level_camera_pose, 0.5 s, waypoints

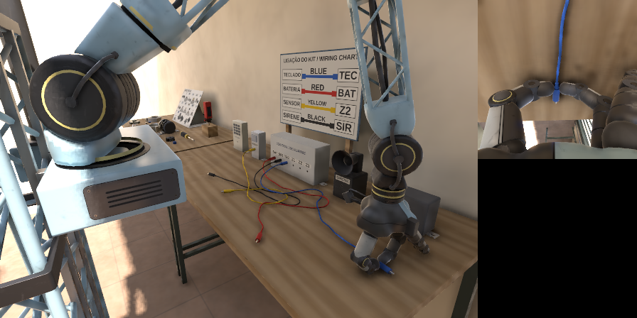R 295 449 492, 3 100 2, 89 -3 46, 8, tips 0 -18 156, 30 121 160, 0 13 159, -30 121 160. Camera 451, -2 34 94, 100 5 0
R574612373503600502589497546008t500500500i500500500m500500500r500500500

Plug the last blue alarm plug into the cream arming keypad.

R574613373503600502588497546000t500515493i500489509m500476485r500488509
